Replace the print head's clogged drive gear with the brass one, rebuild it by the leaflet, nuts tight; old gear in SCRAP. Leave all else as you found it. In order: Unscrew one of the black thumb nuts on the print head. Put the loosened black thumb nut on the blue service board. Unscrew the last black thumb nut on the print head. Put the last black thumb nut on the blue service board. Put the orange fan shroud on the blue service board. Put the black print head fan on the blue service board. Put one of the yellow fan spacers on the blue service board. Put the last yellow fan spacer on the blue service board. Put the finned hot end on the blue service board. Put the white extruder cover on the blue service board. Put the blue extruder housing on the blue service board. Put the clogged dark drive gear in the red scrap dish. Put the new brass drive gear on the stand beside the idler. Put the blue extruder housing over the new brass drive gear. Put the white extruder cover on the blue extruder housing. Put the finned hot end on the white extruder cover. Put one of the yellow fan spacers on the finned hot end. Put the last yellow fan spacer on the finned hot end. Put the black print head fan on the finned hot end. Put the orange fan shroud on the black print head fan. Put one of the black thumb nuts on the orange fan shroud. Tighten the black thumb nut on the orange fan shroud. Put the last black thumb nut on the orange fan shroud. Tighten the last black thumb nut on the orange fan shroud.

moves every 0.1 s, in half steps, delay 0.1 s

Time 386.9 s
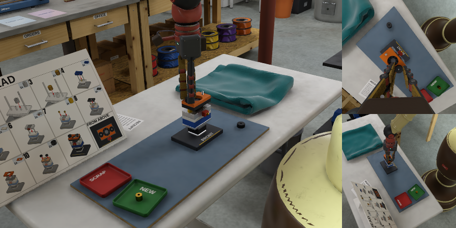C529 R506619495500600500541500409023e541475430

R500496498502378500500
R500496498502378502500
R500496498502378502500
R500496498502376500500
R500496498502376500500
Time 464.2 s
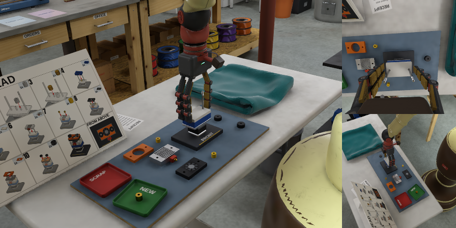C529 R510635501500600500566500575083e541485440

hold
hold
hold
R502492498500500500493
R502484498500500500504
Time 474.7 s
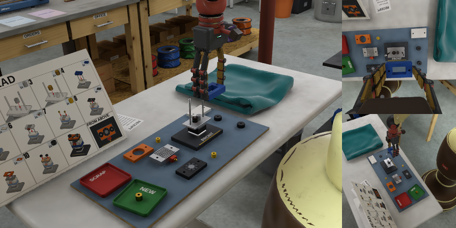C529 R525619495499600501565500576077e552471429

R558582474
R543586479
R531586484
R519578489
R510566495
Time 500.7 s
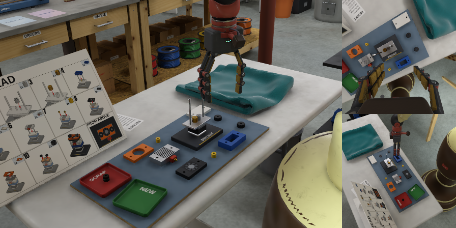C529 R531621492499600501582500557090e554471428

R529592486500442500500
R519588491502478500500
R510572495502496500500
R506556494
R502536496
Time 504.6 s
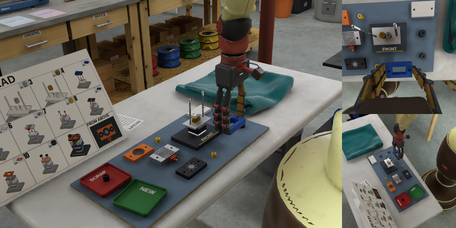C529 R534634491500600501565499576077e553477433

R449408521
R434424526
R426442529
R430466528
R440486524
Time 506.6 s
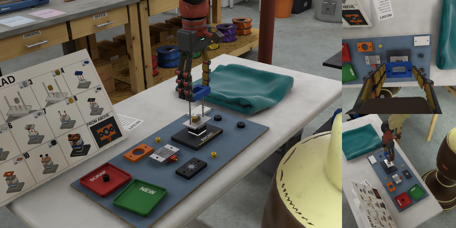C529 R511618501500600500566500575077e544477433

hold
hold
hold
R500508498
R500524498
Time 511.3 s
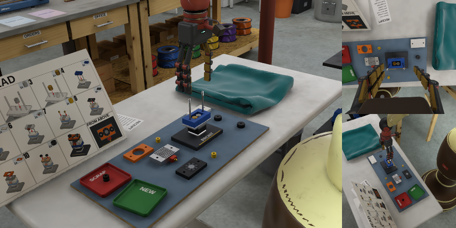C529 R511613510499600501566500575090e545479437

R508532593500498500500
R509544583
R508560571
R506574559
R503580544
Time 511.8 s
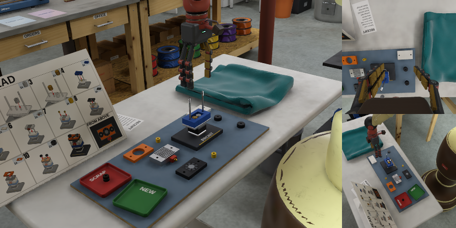C529 R513625533499600499565501576090e544498453

R502576530
R501566514
R502552504
R502534500
R500520498
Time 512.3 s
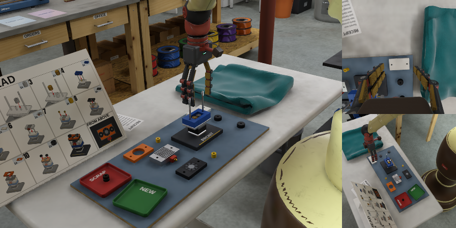C529 R514643539499600500565501576090e543511460

R500508498
hold
hold
hold
R500508496
R500520496500498500500
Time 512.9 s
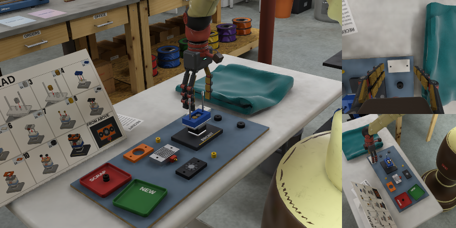C529 R514646539499600501565500576090e543512460

R500528496
R500526498
R500518498
R500510498
R500500498
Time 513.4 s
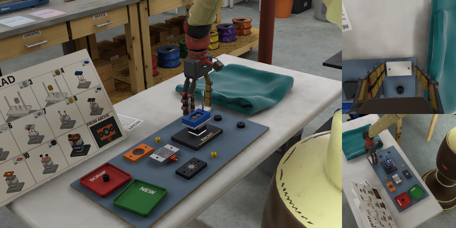C529 R514653539499600500565500576090e542517462

hold
hold
hold
R500496498500500500482
hold
hold
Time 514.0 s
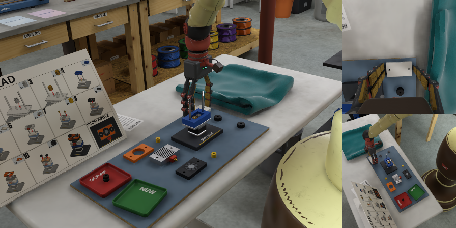C529 R513653539499600500565500576090e542517462

hold
hold
hold
hold
hold
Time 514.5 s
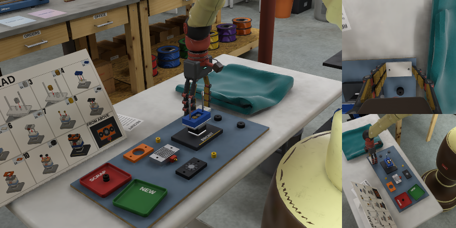C529 R513653539499600500565500576077e542517462

R500496498502500500493
R500490498502500498504
R500482498
R500468498500500500500
R502454496
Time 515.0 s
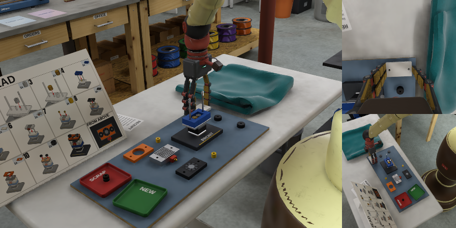C529 R513650539500600501565499576077e542515461

R503432492
R501412488
R498400476
R498398462
R497406446
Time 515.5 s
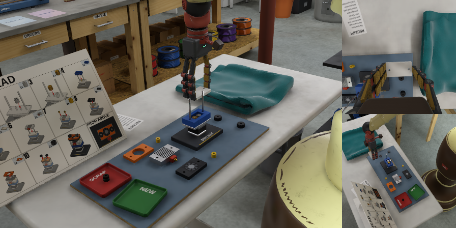C529 R513629535499600502565499576077e544498453

R496416432498502500500
R495432416
R494446405
R494466403
R494484409
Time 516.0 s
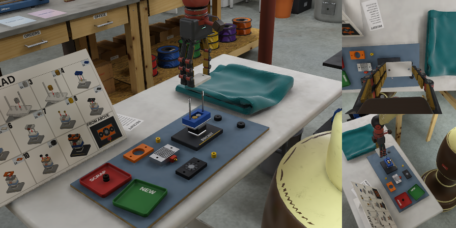C529 R512614514499600502565499576077e546479437

R495500424
R498510442
R498514464
R499512480
hold
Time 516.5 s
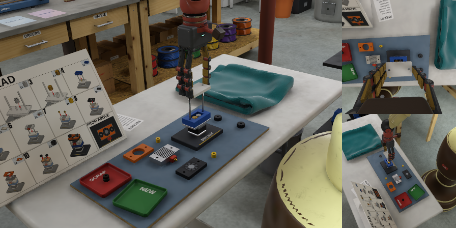C529 R511616501499600501565500576077e545475431

hold
hold
R500500498
R500502498
R500504498
R500502498
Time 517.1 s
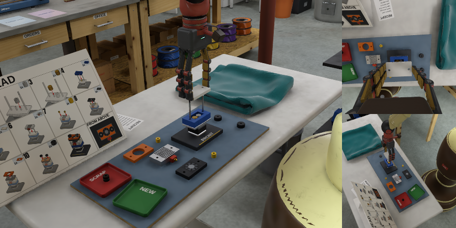C529 R511617501499600501565500576077e545476432

R500504498
R500504498
hold
hold
R502496496
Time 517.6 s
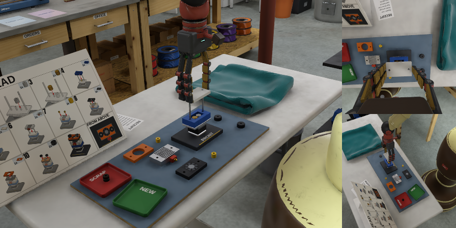C529 R510619501499600501565500576077e544477432

hold
hold
hold
R500512498
R500528498
R500546498
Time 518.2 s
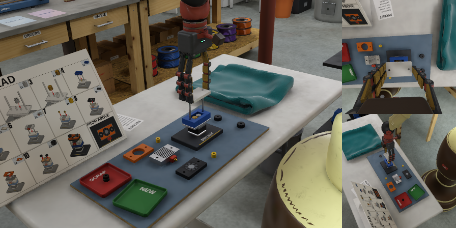C529 R511621501499600500565500576077e544478434

R500552498
R502552496
R502542496502502500500
R500524498
R500510498
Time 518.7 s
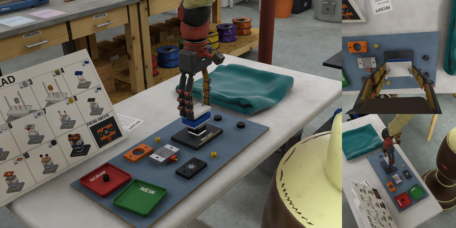C529 R511634501500600501566500575077e541485439

R500500498
hold
hold
R500500496500498500513
hold
hold
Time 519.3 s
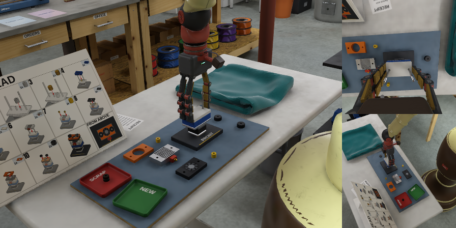C529 R510635501499600500565500576077e541486439

hold
hold
hold
R502490498
R502482498
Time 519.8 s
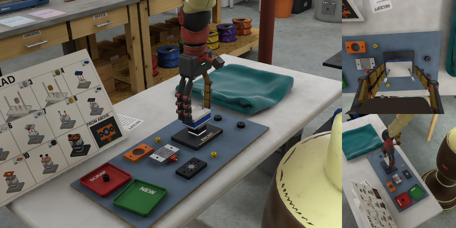C529 R510635501499600501565500576090e541486439

R500464498
R500442496
R500424498
R502414496
R489422483
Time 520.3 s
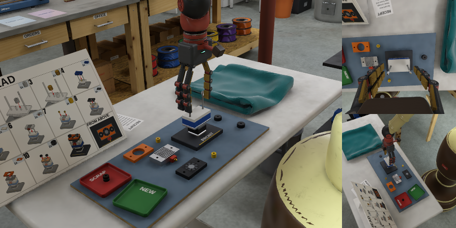C529 R511622501499600501565500576090e544477433

R466444460
R448472439
R438488430
R438500428
R438508428500498500500
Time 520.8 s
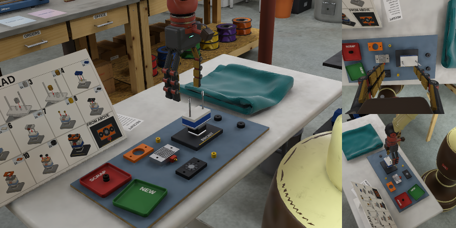C529 R500613489500600501565499576090e540471423

R444520432
R450532439
R465550458
R483570479
R498582496
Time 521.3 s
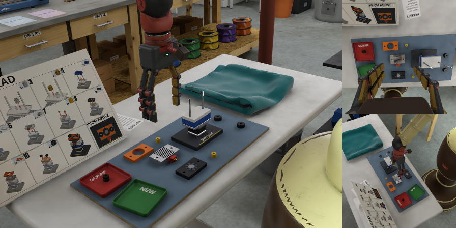C529 R487622475500600501565499576090e531476421

R504584502
R504576500
R502564498
R502546498
R502530498
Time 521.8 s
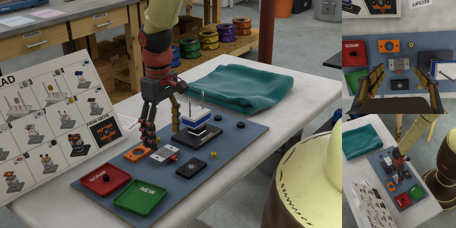C529 R487642475500600501565500576090e525488428

R502514500
hold
hold
R500496498
hold
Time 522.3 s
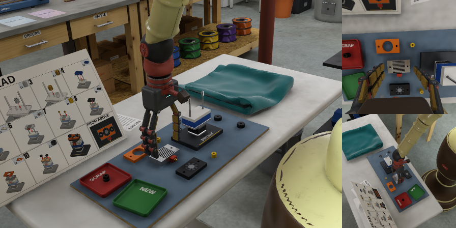C529 R487646475500600501565500576090e525489429

R500504498
R500512498
R502522498
R502526500
R502524498
R500514498
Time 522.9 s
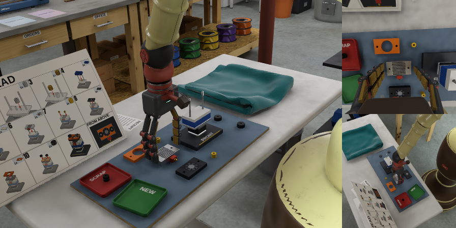C529 R487651475500600501565500576090e523494431

R500504500
R500500498
hold
hold
hold
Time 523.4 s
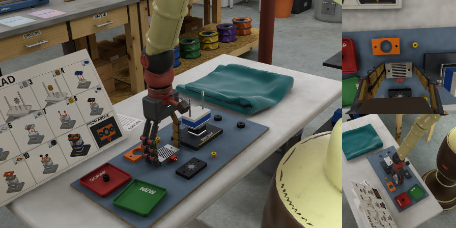C529 R487653475500600501565500576090e522494431

R502496498500500500481
hold
hold
hold
hold
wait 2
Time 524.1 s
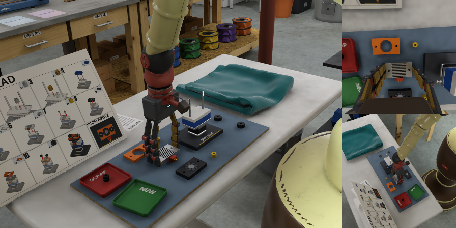C529 R487653475500600501565500576078e523494431

hold
R502498500500500500492
hold
R500492500
R500480498
R500462498
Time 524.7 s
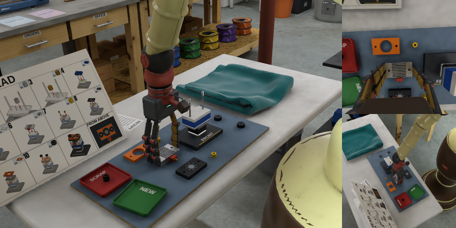C529 R487652475500600501565500576077e523493431

R502442498500500500504
R502428498
R502424498
R500426498
R500428498
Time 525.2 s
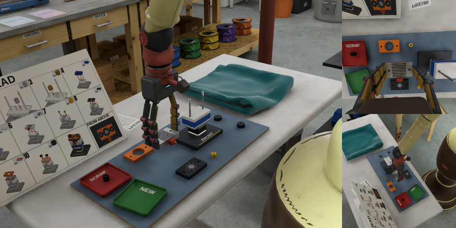C529 R487635475499600501565500576077e528482425

R500428498
R500426498
R511430509
R530438532
R550452557
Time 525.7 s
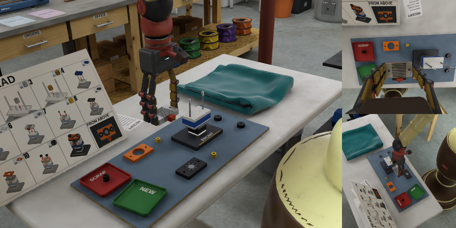C529 R489618477500600501564499576077e535472420

R566468572
R569480577500502500500
R568490572
R558498562
R547502549
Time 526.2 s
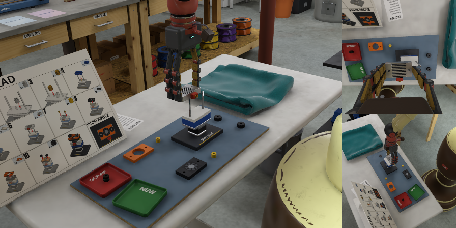C529 R506614496499600500565501576077e543473428

R532508532
R519510517
R508506504
R504500500
hold
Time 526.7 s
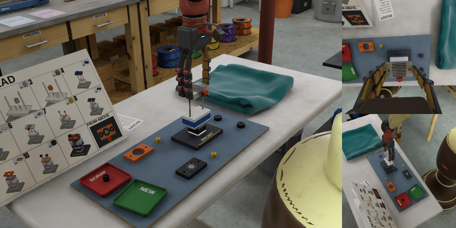C529 R511616501500600500565500576077e545475431

hold
hold
R500500496500502500500
R500502496
R500502496
R500502498
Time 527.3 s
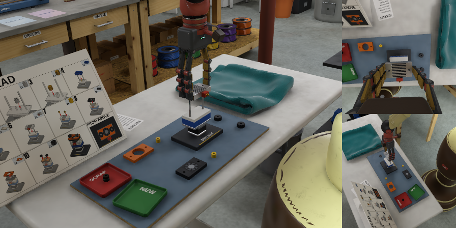C529 R511617501500600500566500575077e545476432

R500504498
R500504498
R500500498
hold
hold
